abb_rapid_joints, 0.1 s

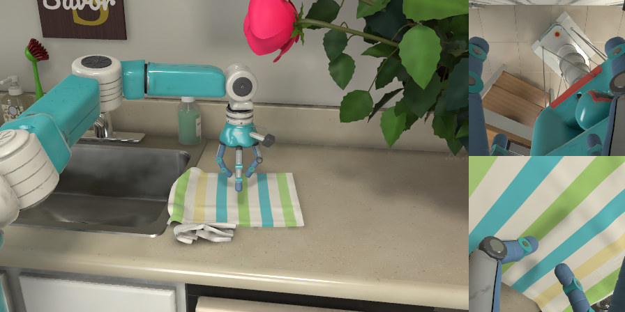R joints 87 58 112 80 82 87 8, 149 -761 66, 1 1 -100, 61 79 1, 27, tips 0 -20 123, 96 0 109, 0 20 123, -96 0 108. L joints 145 31 -90 85 -34 88 -10, 288 -42 327, 0 0 -100, 0 -100 0, 126, tips 0 73 123, 73 0 123, 0 -73 123, -73 0 123. Torso joints 437. Camera -657 -147 578, 73 -54 -42, -60 -80 0
T_ROB_R: MoveAbsJ [86.8,58.2,111.7,80.4,81.7,86.5,7.5], vmax, fine, tool0;
T_ROB_R: g_MoveTo 27.2;
T_ROB_R: Set_thumb [0.0,-20.3,123.3];
T_ROB_R: Set_index [96.2,0.0,108.5];
T_ROB_R: Set_middle [0.0,20.3,122.8];
T_ROB_R: Set_ring [-96.2,0.0,108.4];
T_ROB_L: MoveAbsJ [145.4,30.9,-89.7,85.4,-34.4,87.9,-9.9], vmax, fine, tool0;
T_ROB_L: g_MoveTo 126.1;
T_ROB_L: Set_thumb [0.0,72.7,123.1];
T_ROB_L: Set_index [72.8,0.0,123.1];
T_ROB_L: Set_middle [0.0,-72.8,123.1];
T_ROB_L: Set_ring [-72.8,0.0,123.1];
Set_torso [437.5];

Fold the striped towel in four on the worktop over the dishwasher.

T_ROB_R: MoveAbsJ [81.5,67.6,115.9,68.0,81.6,86.7,9.8], vmax, fine, tool0;
T_ROB_R: g_MoveTo 27.1;
T_ROB_R: Set_thumb [0.0,-20.8,123.3];
T_ROB_R: Set_index [96.4,0.0,108.9];
T_ROB_R: Set_middle [0.0,20.6,122.5];
T_ROB_R: Set_ring [-96.1,0.0,108.5];
